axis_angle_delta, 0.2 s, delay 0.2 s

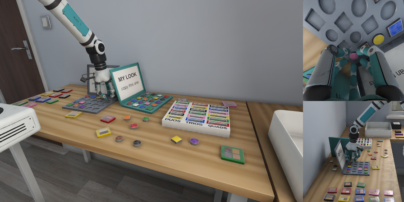R 565 -76 40, 11 -5 -99, 99 -11 11, 37, tips 0 -27 146, 25 -8 146, 16 21 146, -15 21 147, -25 -8 147. Base. Camera -115 -586 333, 86 33 -38, 34 -94 -4

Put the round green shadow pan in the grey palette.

position: -8.2 -0.3 1.0; rotation: 0.31 0.84 0.44 1.9; gripper: 3.9; thumb: 0.0 -0.1 0.0; index: 0.1 0.0 0.0; middle: 0.1 0.1 0.0; ring: 0.0 0.1 0.0; little: -0.1 0.0 0.0
base: 0.0 0.0 0.0
